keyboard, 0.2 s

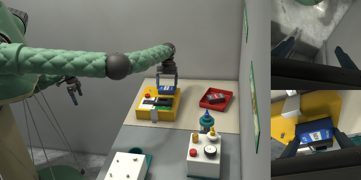R 73 870 1419, -13 88 -46, 96 0 -27, 89. L -479 966 1549, 13 99 -7, 6 6 100, 110. Camera 1774, -6 52 85, 99 12 0

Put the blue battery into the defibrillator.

R> f4 x10
